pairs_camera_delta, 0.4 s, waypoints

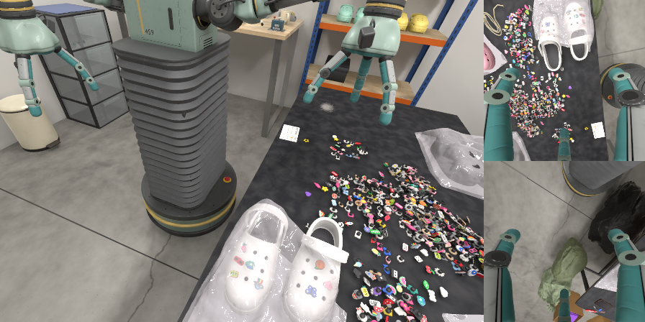R -425 -155 535, -7 76 64, 93 29 -23, 142, tips 0 -82 147, 71 41 147, -71 41 147. L 215 -117 479, -14 86 49, -99 -14 -4, 142, tips 0 82 147, 71 -41 147, -71 -41 147. Camera 583, 7 -76 -64

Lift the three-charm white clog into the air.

R: position x=+0 y=+0 z=+0 rotation rx=-0.1 ry=+0.0 rz=+0.0 | L: position x=+49 y=+64 z=+32 rotation rx=-1.3 ry=-7.9 rz=-1.0
